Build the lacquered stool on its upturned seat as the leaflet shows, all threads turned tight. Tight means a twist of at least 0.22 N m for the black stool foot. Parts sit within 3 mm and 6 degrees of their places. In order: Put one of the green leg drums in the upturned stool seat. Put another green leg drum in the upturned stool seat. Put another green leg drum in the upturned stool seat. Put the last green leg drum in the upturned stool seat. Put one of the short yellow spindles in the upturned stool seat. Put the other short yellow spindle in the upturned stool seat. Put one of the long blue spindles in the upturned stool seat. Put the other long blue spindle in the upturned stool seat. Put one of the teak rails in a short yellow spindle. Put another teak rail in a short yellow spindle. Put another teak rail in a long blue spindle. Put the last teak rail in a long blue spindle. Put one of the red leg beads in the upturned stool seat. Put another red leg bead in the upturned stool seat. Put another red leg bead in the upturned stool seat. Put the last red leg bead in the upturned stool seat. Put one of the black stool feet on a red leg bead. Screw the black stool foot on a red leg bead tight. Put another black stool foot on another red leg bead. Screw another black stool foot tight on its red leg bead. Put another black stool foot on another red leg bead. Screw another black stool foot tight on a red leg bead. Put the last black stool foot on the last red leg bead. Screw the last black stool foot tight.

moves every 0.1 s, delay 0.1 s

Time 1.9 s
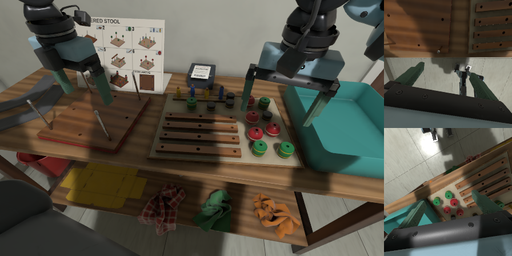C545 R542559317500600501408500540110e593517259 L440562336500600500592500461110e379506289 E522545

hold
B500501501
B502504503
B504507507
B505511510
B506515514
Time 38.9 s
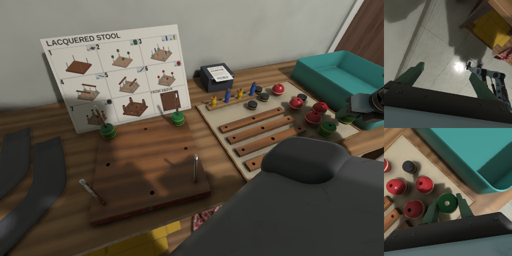C547 R631598359509586550598501481040e642544257 L366579179500600500579500562110e402556119 E461547

R455477511500495500500e499494523
R450485511500495500500e498496527
R448490509500494500500e497498528
R447493507500492500500e495499530
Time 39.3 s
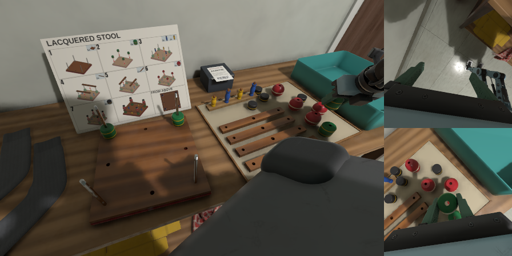C547 R611589363506586550599500488040e641543267 L366579179500600500579500562110e402557119 E461547

R446494506500491500500e493499533
R446494505500491500500e493499532
R446495503500490500500e490499534
R446495500500490500500e489499533
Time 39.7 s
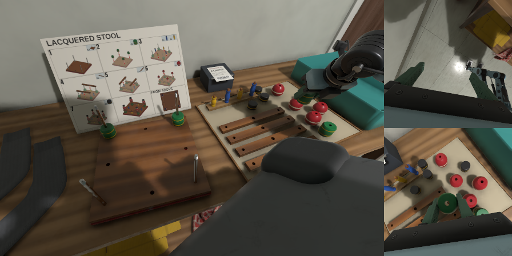C547 R590587366500586551600500499040e639542278 L366579179500600500579500562110e402556119 E461547

R445494498500490501500e487500534
R445494496500490501500
R446494495500490500500
R447495492500490500500
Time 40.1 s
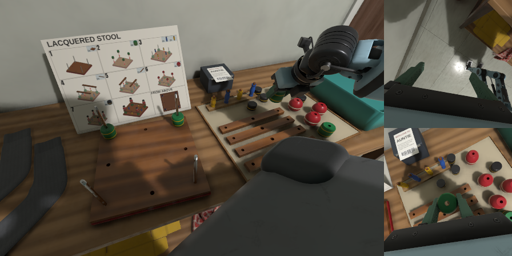C547 R566585366492586550599501514040e633543293 L365580179500600500579500562110e402557119 E461547

R447494489500490500500
R448494486500490500500
R448494484500490501500
R448493482500490501500
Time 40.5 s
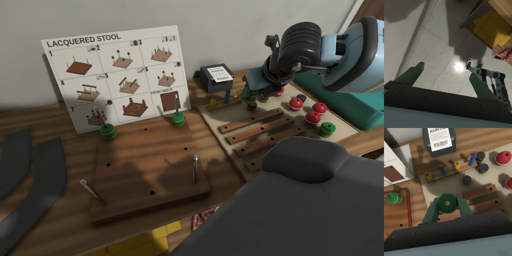C547 R543583361485586548596500529040e624542309 L365580179500600500579500562110e402557119 E461547

R449494480500489500500
R451494478500489500500
R452494475499490500500
R453494473499490500500
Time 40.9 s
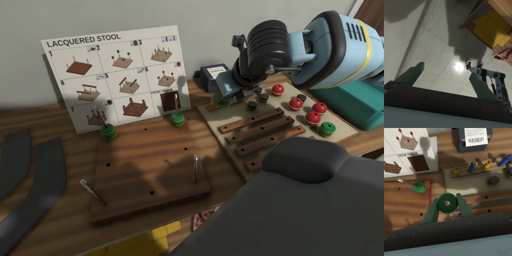C547 R521580353478586546590500543040e610541322 L365580179500600500579500562110e402557119 E461547

R454494471500490500500e458493524
R456494469500490500500
R457493467500490500500
R458494465500490501500
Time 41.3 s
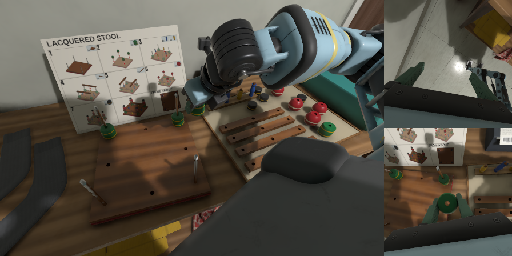C547 R501577341472586541583500556040e592539333 L366580179500600500579500562110e402557119 E461547

R459495464500490501500e452492512
R461494462500490500500
R462494460500491500500
R464494460500491500500
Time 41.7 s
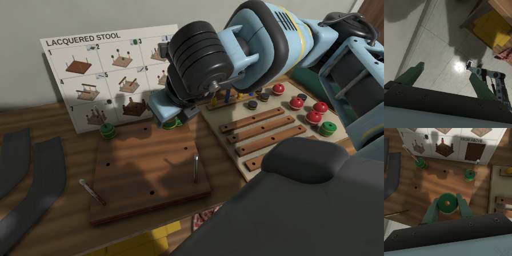C547 R480573323465586536572500569040e564534340 L366579179500600500579500562110e402556119 E461547

R465495459499491500500e449490498
R467494458499493501500
R469495459500494501500
R473496463500495500500
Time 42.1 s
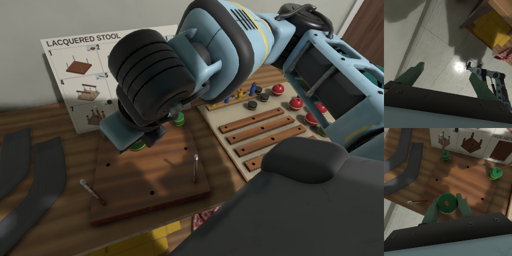C547 R467572307461586532565501576040e547532339 L365580179500600500579500562110e402557119 E461547

R478496468500496500500
R485497476
R490498483
R495499492500499500500
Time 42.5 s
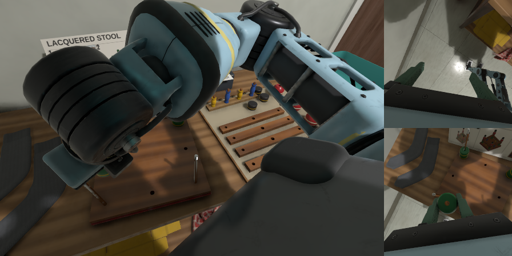C547 R457570293460586530560500580040e529530334 L366580179500600500579500562110e402557119 E461547

hold
R500500500
hold
hold
R489501499e492498497
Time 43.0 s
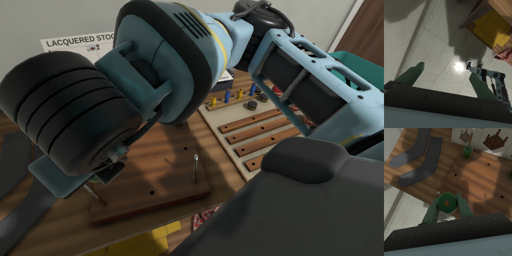C547 R456570291459586530559500580040e528530334 L366580179500600500579500562110e402557119 E461547

R479502498e485498493
R475504498e483500492
R477506498
R486509499
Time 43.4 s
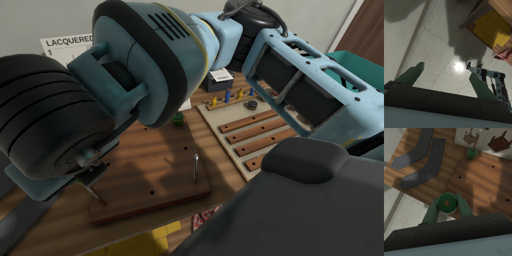C547 R448571290460587530560500580040e521529331 L366579179500600500579500562110e402556119 E461547

R495511500500500501500
R499512500
R500511500
hold
